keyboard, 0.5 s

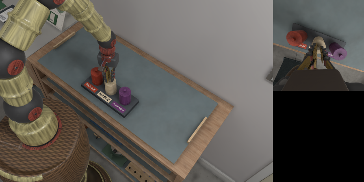R -103 1077 808, 0 100 0, 96 0 -28, 11. Base. Camera 1232, 3 83 56, 100 -3 0

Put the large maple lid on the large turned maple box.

> d1 r2 z15
